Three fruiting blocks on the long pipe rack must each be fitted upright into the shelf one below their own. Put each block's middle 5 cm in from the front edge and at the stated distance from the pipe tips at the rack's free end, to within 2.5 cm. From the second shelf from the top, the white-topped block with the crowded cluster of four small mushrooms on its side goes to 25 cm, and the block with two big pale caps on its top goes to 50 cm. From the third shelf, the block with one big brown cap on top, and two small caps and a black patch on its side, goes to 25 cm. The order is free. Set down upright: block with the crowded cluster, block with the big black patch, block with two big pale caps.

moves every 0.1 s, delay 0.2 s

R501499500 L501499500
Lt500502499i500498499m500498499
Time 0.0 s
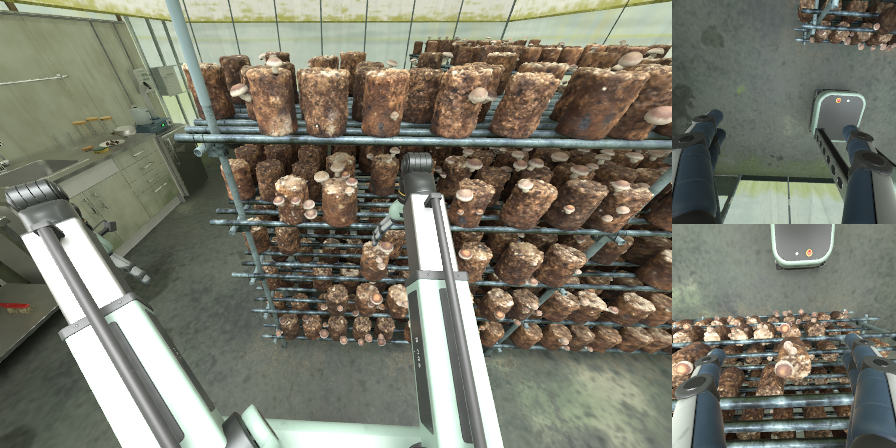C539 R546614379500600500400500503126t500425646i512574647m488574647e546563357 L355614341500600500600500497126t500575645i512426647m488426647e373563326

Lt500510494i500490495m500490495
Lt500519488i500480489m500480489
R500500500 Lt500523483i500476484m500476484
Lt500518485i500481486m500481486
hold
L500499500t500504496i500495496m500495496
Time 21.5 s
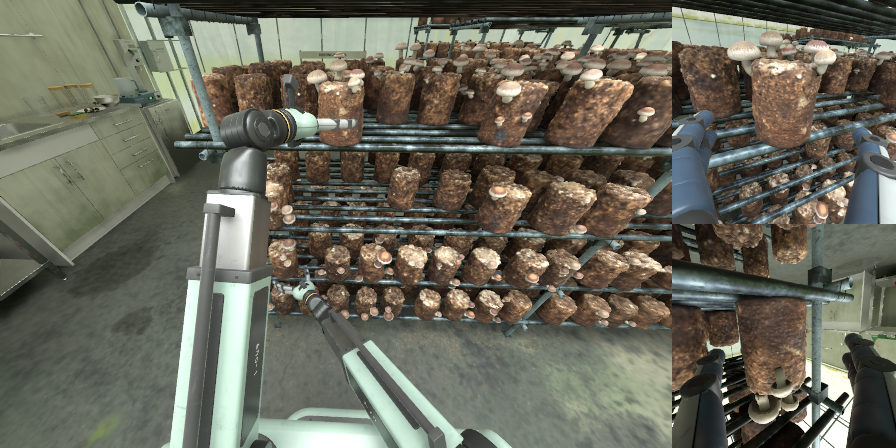C539 R449693405439517577422500438126t500424646i512574647m488574646e496670339 L488531397540514591592500460126t500583640i512418642m488418642e463540324

L526500551504500499500
L529500559504500498500
L527500556
L524500550
L519500540
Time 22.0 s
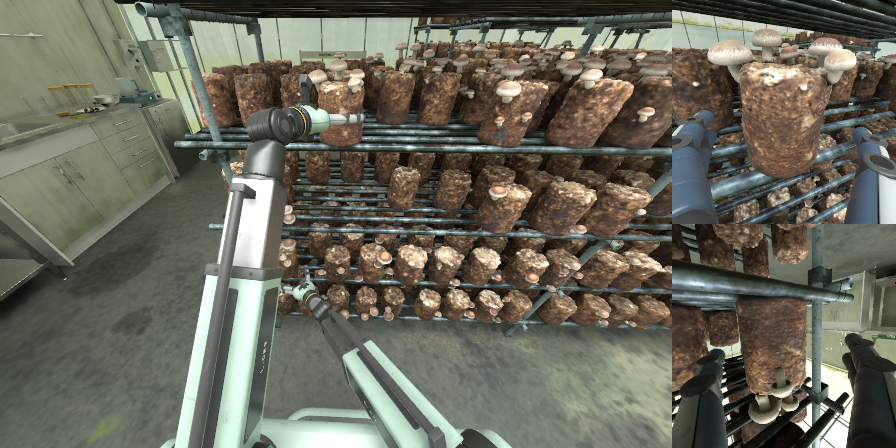C539 R449693405439517577422500438126t500424646i512574647m488574646e496670339 L496531413540510591592500460126t500583640i512418642m488418642e469541339

L515500530
L509500519
hold
hold
L501499501
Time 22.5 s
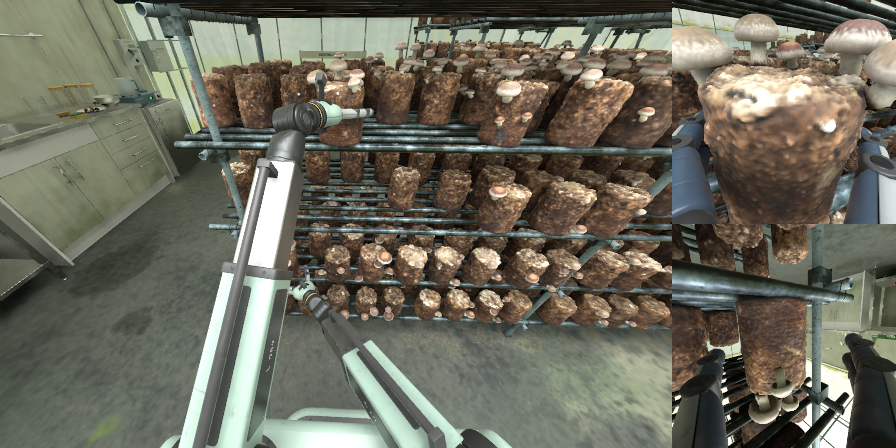C539 R449693405439517577422500438126t500424646i512574647m488574646e496670339 L501531425540509591592500460126t500583640i512418642m488418642e473540349

hold
hold
Lt500487505i500510505m500514504
Lt500486505
Lt500489504i500510504m500511503
Lt500497501i500504501m500503501
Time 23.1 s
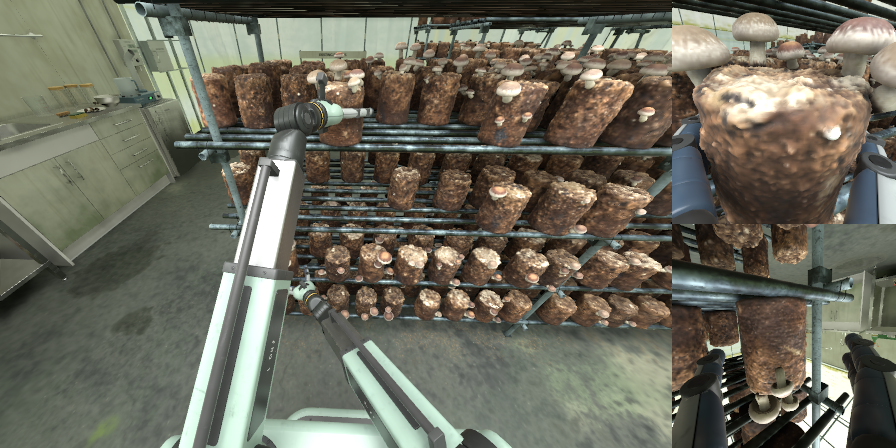C539 R449693405439517577422500438126t500424646i512574647m488574646e496670339 L501531425540509591592500460126t500574644i512424645m488427645e474540350

Lt500505499i500507503m500508503
Lt500491504i500516505m500519505
Lt500475506i500526506m500529505
R500499500 Lt500469506i500525505m500528504
L502496500m500528503
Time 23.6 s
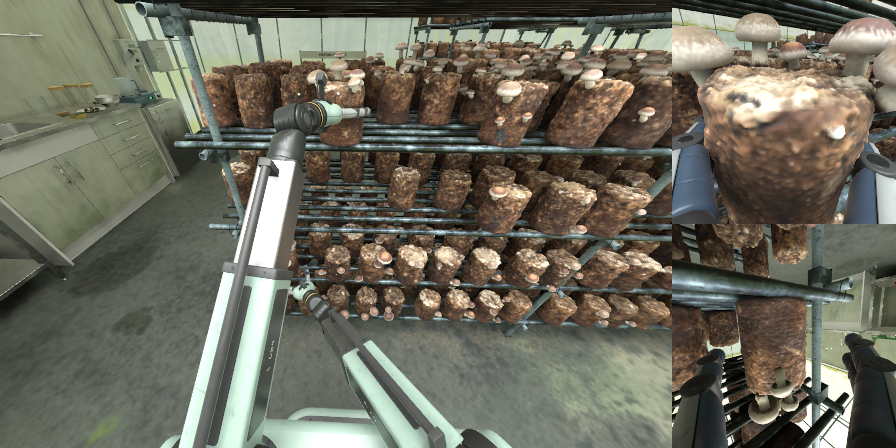C539 R449693405439517577422500438126t500424646i512574647m488574646e496670339 L501531425540509591592500460123t500572645i512432648m488433647e474540350

L501491500t500474505
L505487495501500500500t500474505i500523504
L512486486m500528504
L522485472501501500500
L531487458501503500500
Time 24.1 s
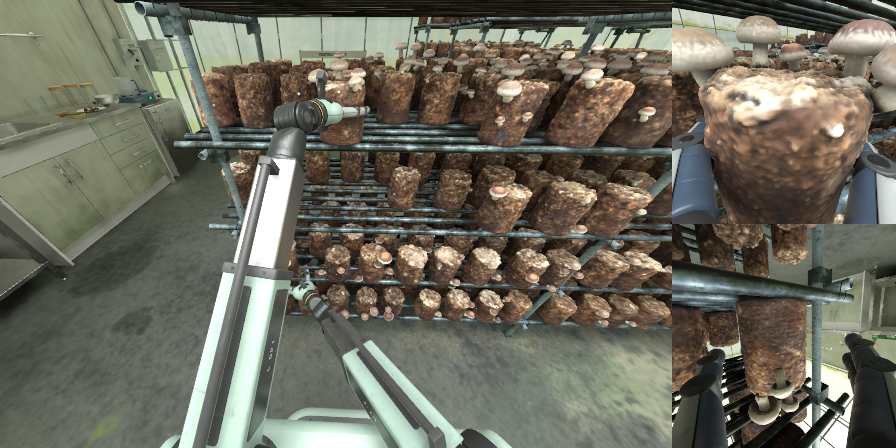C539 R448693405439517577422500438126t500424646i512574647m488574646e496670339 L502530424540509591592500460120t500570646i512433648m488433647e475539348

L539488448500504500500
L544490443500504500500
L547492441500504500500
L549496442500505500500
L551502446500505500500
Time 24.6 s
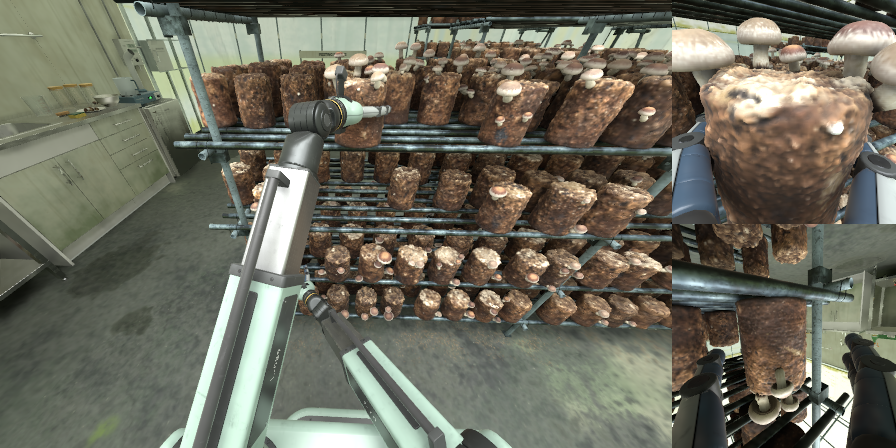C539 R448693405439517577422500438126t500424646i512574647m488574646e496670339 L516527407543508590590500456120t500570646i512433648m488433647e484538334

L552511451500506500500
L553522459500506500500
L551535469500506500500
L548546477500505500500
L544554484500504500500i500521504
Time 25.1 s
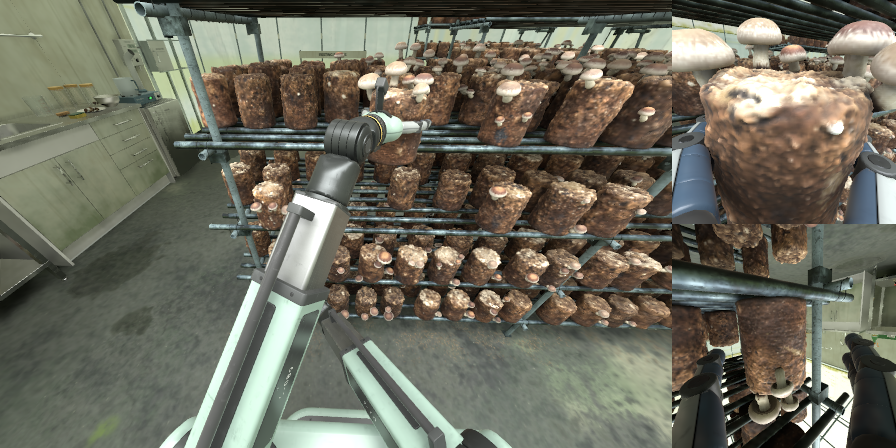C539 R448693405439517577422500438126t500424646i512574647m488574646e496670339 L536533390549508587587500450120t500570646i512433648m488433647e497544320

L539559487500503500500
L534563488500503501500
L528565489
L521568490
L513569494
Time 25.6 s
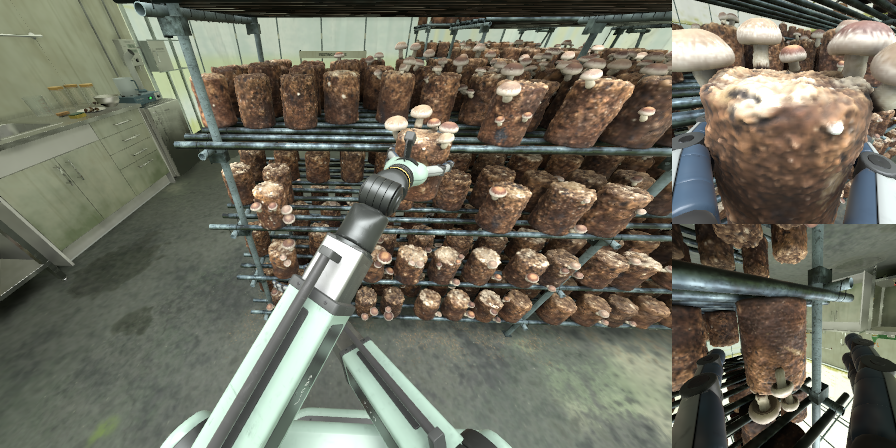C539 R448693405439517577422500438126t500424646i512574647m488574646e496670339 L551556385553508585585500447120t500570646i512433648m488433647e506564316

L504570500500500500500
L495564508500499500500
L487555518499498500500
L484539520
L488522515
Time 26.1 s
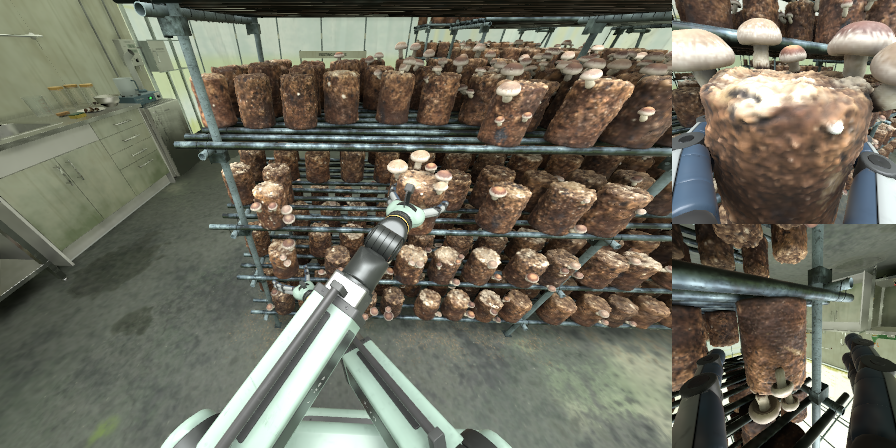C539 R448693405439517577422500438126t500424646i512574647m488574646e496670339 L553583386552508585585501447120t500570646i512433648m488433647e506586315

L493508507500499500500
hold
hold
hold
hold
